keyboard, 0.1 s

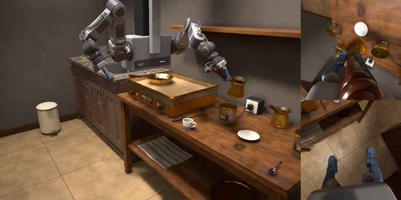R -212 317 1197, 52 85 -13, 26 -30 -92, 72. L 386 320 1180, 55 81 -20, -32 43 84, 12. Base. Camera 658, 0 35 94, 100 1 0

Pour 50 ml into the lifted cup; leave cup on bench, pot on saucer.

L> x12
